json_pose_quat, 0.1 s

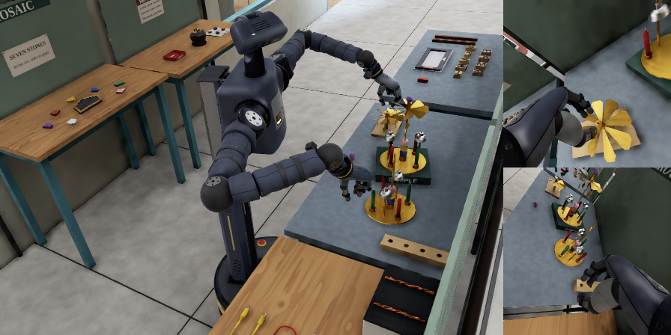R 420 -320 224, 0 0 -100, 64 77 0, 23, tips 15 27 125, 23 66 126, 6 65 125, -10 41 65, -22 39 59. L 499 416 143, 0 1 -100, -100 1 0, 23, tips 14 -28 124, 24 -66 125, 6 -66 125, -10 -40 66, -22 -39 59. Base. Camera 503 -1385 1103, -28 76 -58, 96 27 -11
{"right": {"position": [0.420, -0.320, 0.224], "rotation": [0.002, 0.341, 0.940, -0.002], "gripper": 0.023, "thumb": [0.015, 0.027, 0.125], "index": [0.023, 0.066, 0.126], "middle": [0.006, 0.065, 0.125], "ring": [-0.010, 0.041, 0.065], "little": [-0.022, 0.039, 0.059]}, "left": {"position": [0.499, 0.416, 0.143], "rotation": [0.004, -0.703, 0.711, 0.001], "gripper": 0.023, "thumb": [0.014, -0.028, 0.124], "index": [0.024, -0.066, 0.125], "middle": [0.006, -0.066, 0.125], "ring": [-0.010, -0.040, 0.066], "little": [-0.022, -0.039, 0.059]}, "base": [0.000, 0.000, 0.000]}

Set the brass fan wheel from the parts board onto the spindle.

{"right": {"ring": [-0.010, 0.041, 0.066], "little": [-0.021, 0.039, 0.059]}, "left": {"position": [0.499, 0.416, 0.139], "rotation": [0.001, -0.701, 0.713, 0.001], "gripper": 0.025, "thumb": [0.015, -0.026, 0.124], "index": [0.024, -0.068, 0.125], "middle": [0.006, -0.068, 0.126]}}
